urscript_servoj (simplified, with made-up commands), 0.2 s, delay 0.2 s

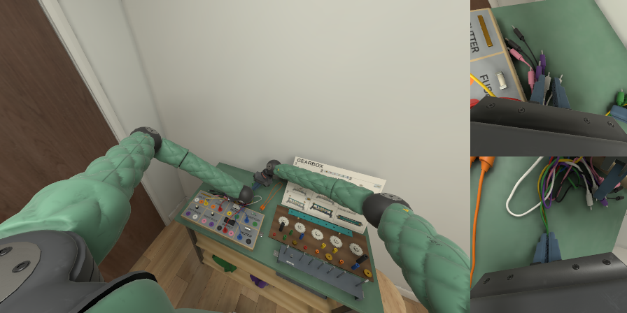R joints 66 11 -96 64 -78 57 -156, 810 158 20, -21 45 -87, -29 82 50, 3. L joints 76 39 -122 106 34 -87 -38, 705 276 29, 41 53 -75, 79 -61 0, 16. Torso joints 897. Camera 148 34 827, 72 28 -63, 36 -93 0
right: servoj([1.1508, 0.1985, -1.6697, 1.1247, -1.3636, 0.9995, -2.7300])
right: rq_move(248)
left: servoj([1.3331, 0.6736, -2.1213, 1.8538, 0.5934, -1.5203, -0.6708])
left: rq_move(218)
set_torso([0.897])

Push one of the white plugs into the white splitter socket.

right: servoj([1.1498, 0.1964, -1.6685, 1.1190, -1.3615, 1.0012, -2.7344])
right: rq_move(255)
left: servoj([1.3149, 0.6679, -2.1124, 1.8246, 0.6057, -1.5049, -0.6673])
left: rq_move(225)
